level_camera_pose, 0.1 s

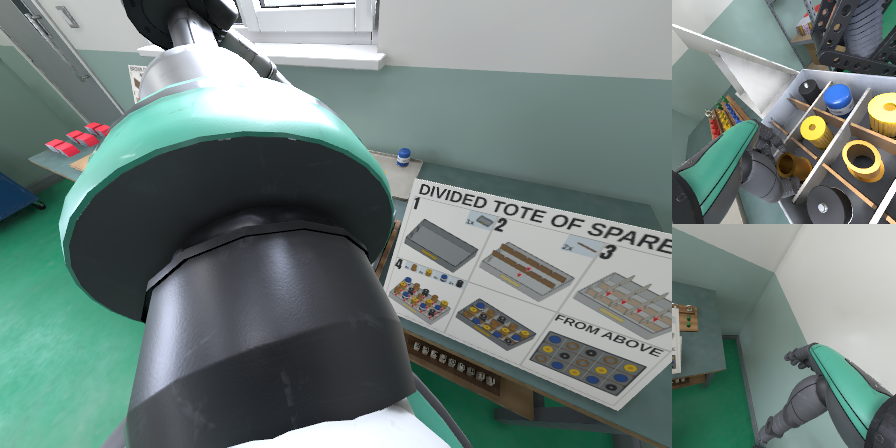R 462 5 -245, 1 100 0, 94 0 33, 96, tips 15 -12 123, 21 106 124, 4 106 125, -13 107 122, -28 104 102. L 19 471 438, 0 100 0, -66 -1 75, 25, tips 15 -18 125, 16 -74 126, 7 -43 71, -10 -41 61, -22 -40 56. Base. Head 71 48. Camera 531, -6 76 64, 100 8 0
R616501189501600500594500533096t500500500i500500500m500500500r500500500l500500500 L505618360500600500434499575025t500500500i500500500m500500500r500500500l500500500 B500500500 E500500

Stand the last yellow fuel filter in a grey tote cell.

L505614360500600500434499575025i499500500m500500503r500501504l501501502
